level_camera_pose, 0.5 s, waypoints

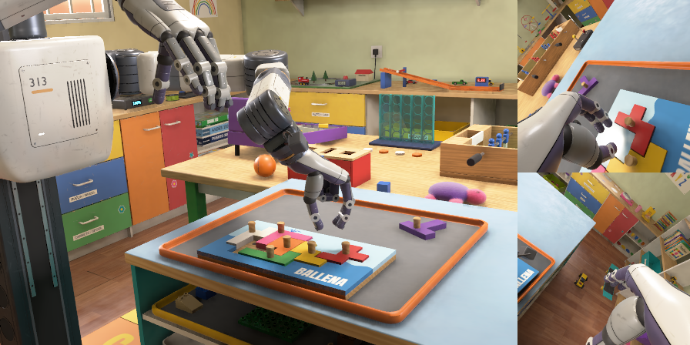R -96 93 737, 0 100 0, 80 0 -60, 96, tips 15 -12 123, 21 106 124, 4 106 125, -13 107 122, -28 104 102. L 104 353 941, 0 100 0, -95 0 -30, 22, tips 15 -29 125, 24 -66 126, 6 -66 126, -10 -41 65, -22 -39 60. Camera 431, -2 26 96, 100 6 0
R476523434500600500580500440096t500500500i500500500m500500500r500500500l500500500 L526588485500600500405500470022t500500500i500500500m500500500r500500500l500500500

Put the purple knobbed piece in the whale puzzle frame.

L572591510500600500419500442022m500499500l501500499
